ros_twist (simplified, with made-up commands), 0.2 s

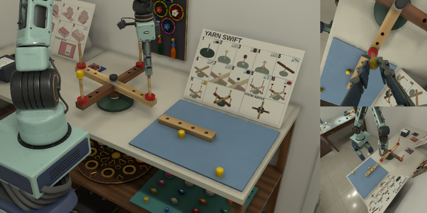R 499 -56 990, 1 -6 -100, 78 62 -3, 24. Base. Camera -554 -721 1610, 73 43 -54, 50 -86 0

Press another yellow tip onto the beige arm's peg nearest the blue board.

twist: {linear: {x: -0.006, y: -0.016, z: 0.055}, angular: {x: 0.12, y: 0.01, z: -0.03}}
gripper: {position: 0.015}
cmd_vel: {linear: {x: 0.000, y: 0.000}, angular: {z: 0.00}}
